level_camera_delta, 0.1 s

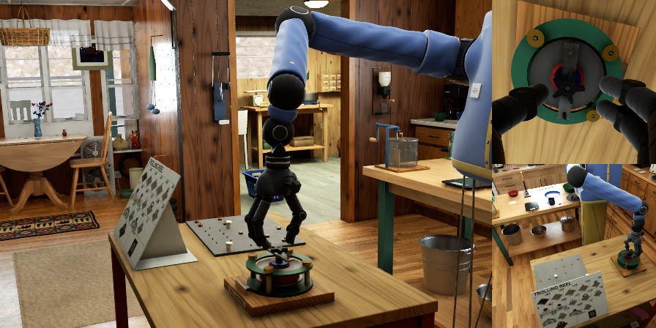R 64 406 1306, -4 100 -2, -88 -4 -48, 55, tips 0 -40 176, 15 38 178, -15 38 178. Base. Camera 1396, 0 17 99, 100 3 0

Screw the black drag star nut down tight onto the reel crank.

R499495498491500516501t500500500i500500500m500500500 B500500500
